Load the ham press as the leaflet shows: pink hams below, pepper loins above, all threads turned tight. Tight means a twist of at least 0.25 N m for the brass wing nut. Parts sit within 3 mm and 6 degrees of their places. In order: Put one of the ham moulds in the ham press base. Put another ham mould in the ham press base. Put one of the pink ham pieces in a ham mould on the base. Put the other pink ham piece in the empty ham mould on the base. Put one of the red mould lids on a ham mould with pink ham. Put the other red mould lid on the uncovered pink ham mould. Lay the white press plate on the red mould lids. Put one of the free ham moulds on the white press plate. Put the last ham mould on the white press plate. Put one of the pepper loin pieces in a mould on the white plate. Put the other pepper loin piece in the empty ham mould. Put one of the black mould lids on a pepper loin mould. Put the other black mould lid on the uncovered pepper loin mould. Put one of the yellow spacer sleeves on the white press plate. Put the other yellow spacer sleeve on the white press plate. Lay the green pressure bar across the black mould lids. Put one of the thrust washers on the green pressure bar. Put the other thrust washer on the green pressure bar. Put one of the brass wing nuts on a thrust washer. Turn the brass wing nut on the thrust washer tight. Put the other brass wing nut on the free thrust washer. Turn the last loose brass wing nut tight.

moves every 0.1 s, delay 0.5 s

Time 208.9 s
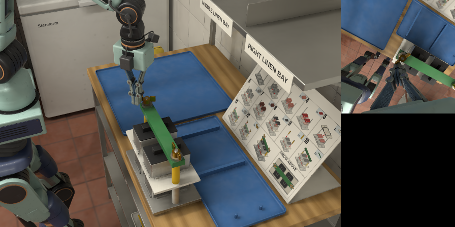C539 R473686496500600500592500461000e398574502

R509500468500494500500
R494500466500494499500
R484500471500494499500
R473500484500493500500
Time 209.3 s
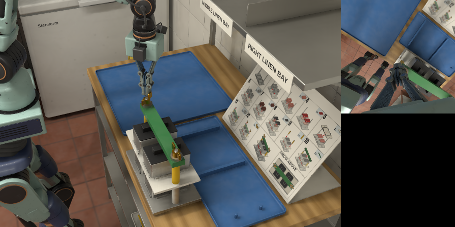C539 R484687504499600500595501470000e408577501

R467500500499493500500
R472500516499494500500
R482499528500494500500
R496500534500494501500
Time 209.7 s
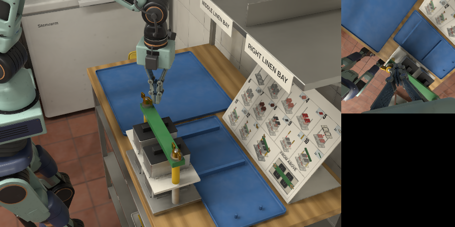C539 R486687491499600501598501479000e408577498

R508501533500494501500
R523501522500494500500
R532500507501494500500
R531501489501494500500
